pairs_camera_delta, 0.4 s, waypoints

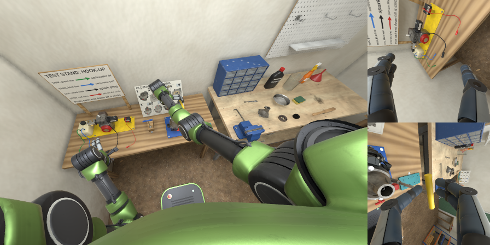R -26 -145 905, 77 9 63, 56 -58 -59, 26, tips 0 -22 145, 12 21 146, -12 21 146. L -458 162 706, -46 -17 87, 39 84 38, 126, tips 0 75 145, 12 -74 147, -12 -74 147. Base. Head -12 58. Camera 1834, 0 -53 -85

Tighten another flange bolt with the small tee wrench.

R: position x=-14 y=-6 z=-16 rotation rx=-0.1 ry=-0.6 rz=-0.2 grip=+1 thumb thumb_x=+0 thumb_y=+0 thumb_z=+1 index index_x=+0 index_y=+0 index_z=+1 middle middle_x=+0 middle_y=+0 middle_z=+0 | L: position x=+0 y=+0 z=+0 | base forward=+0 left=+0 turn_left=+0.0
